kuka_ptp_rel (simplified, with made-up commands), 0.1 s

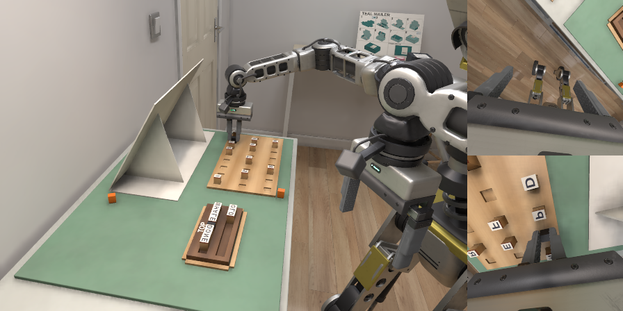R joints 62 91 -75 86 -89 77 -66, 340 -568 39, 0 0 -100, 87 -50 0, 17. L joints 109 40 -86 110 -70 99 -108, 381 135 237, 0 0 -100, 0 -100 0, 110. Torso joints 418. Base. Camera 703 431 570, -30 -82 -49, -95 32 3

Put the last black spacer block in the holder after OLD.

R: PTP_REL {A1 0.65, A2 0.39, A3 0.92, A4 0.41, A5 -0.04, A6 1.56, A7 0.07}
R: GRIP(0.0)
